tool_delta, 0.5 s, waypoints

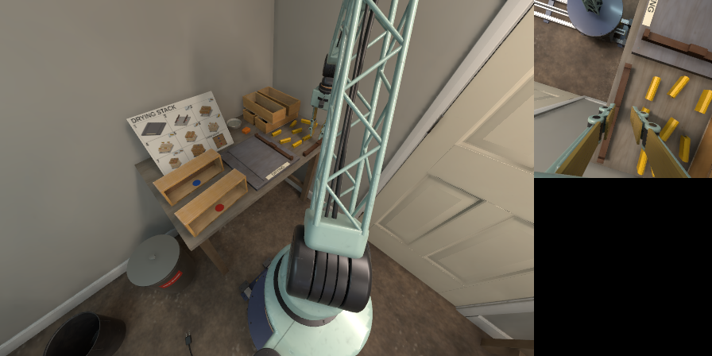R 282 605 850, -1 100 -1, -80 -1 60, 38. Base. Camera 690, 0 76 65, 100 0 0

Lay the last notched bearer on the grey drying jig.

R477478507501499517500 B500500500
